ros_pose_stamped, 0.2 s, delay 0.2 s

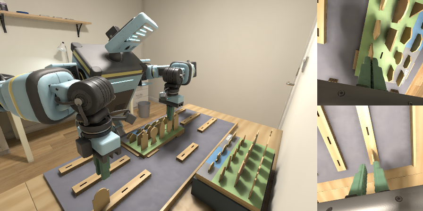R 579 -358 136, 0 0 -100, 100 1 0, 14. L 483 54 117, 0 0 -100, -100 -1 0, 2. Base. Camera 885 -500 444, -61 71 -36, 75 66 3
right_pose: {position: {x: 0.5792, y: -0.3582, z: 0.1362}, orientation: {x: -0.703, y: -0.711, z: -0.001, w: 0.001}}
right_gripper: {position: 0.0139}
left_pose: {position: {x: 0.4832, y: 0.0538, z: 0.1171}, orientation: {x: 0.711, y: -0.703, z: 0.001, w: 0.001}}
left_gripper: {position: 0.0018}
base: {forward: 0.0000, left: 0.0000, turn_left: 0.000}

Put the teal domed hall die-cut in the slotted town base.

right_pose: {position: {x: 0.5862, y: -0.3756, z: 0.1144}, orientation: {x: -0.703, y: -0.711, z: -0.001, w: -0.001}}
left_pose: {position: {x: 0.4831, y: 0.0539, z: 0.1173}, orientation: {x: 0.711, y: -0.703, z: 0.001, w: 0.000}}
left_gripper: {position: 0.0000}
